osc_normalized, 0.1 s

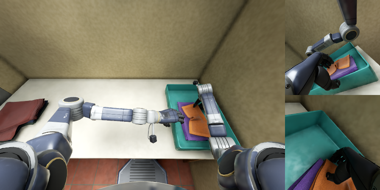R 511 -434 43, -4 18 -98, 19 -96 -18, 41, tips 15 19 124, 21 75 125, 4 75 125, -13 76 122, -27 78 109. L 321 -185 160, 8 -47 -88, -13 87 -48, 58, tips 15 -10 124, 21 -83 125, 4 -83 125, -13 -84 122, -28 -85 109. Base. Head 0 52. Camera 109 -1 694, 62 0 -79, 0 -100 0

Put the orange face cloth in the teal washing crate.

[0.003, -0.001, -0.011, 0.007, 0.000, 0.000, 0.13, 0.000, 0.000, 0.000, 0.000, 0.000, 0.000, 0.000, 0.000, 0.000, 0.000, 0.000, 0.000, 0.000, 0.000, 0.000, 0.000, 0.000, 0.000, 0.000, 0.000, 0.000, -0.20, 0.000, 0.000, 0.000, 0.000, 0.000, 0.000, 0.000, 0.000, 0.000, 0.000, 0.000, 0.000, 0.000, 0.000, 0.000, 0.000, 0.000, 0.000, 0.000, 0.000]
